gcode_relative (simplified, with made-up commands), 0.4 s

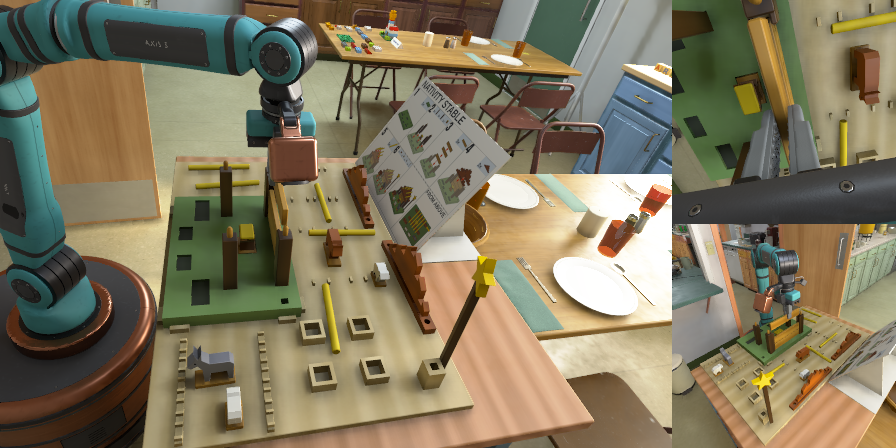R 660 -126 1106, 1 0 -100, 97 26 1, 9. Base. Camera 735 -804 1530, 5 80 -60, 99 4 14

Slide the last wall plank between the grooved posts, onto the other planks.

G91 G1 X0.2 Y-0.3 Z-4.9 A-0.4 B0.7 C0.0 S0.0
